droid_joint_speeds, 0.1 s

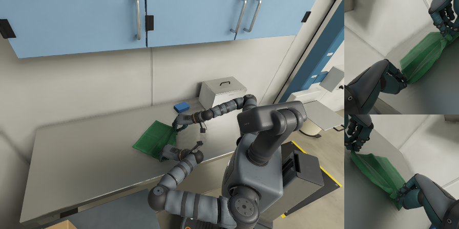R joints 67 88 -85 129 30 -31 52, 440 -245 44, 35 3 -94, 88 34 34, 0, tips 18 36 125, 22 52 126, 4 49 126, -13 47 122, -27 49 109. L joints 82 15 -101 123 21 -98 97, 420 -38 42, 34 2 -94, -93 18 -33, 0, tips 15 -37 125, 22 -51 126, 3 -52 126, -13 -47 122, -27 -49 109. Torso joints 677. Camera 229 466 860, 24 -69 -68, -92 -39 7

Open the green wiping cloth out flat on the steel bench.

[-0.11, 0.07, -0.06, 0.08, -0.33, 0.05, 0.25, 1.00, 0.001, -0.037, 0.016, 0.008, 0.028, 0.018, -0.002, 0.024, 0.006, 0.000, 0.017, 0.000, -0.006, 0.022, 0.000, -0.09, -0.05, -0.07, 0.03, -0.07, -0.09, 0.06, 1.00, -0.001, 0.038, 0.015, -0.001, -0.039, 0.009, 0.002, -0.016, 0.006, 0.000, -0.022, 0.000, -0.001, -0.022, 0.000, 0.000]
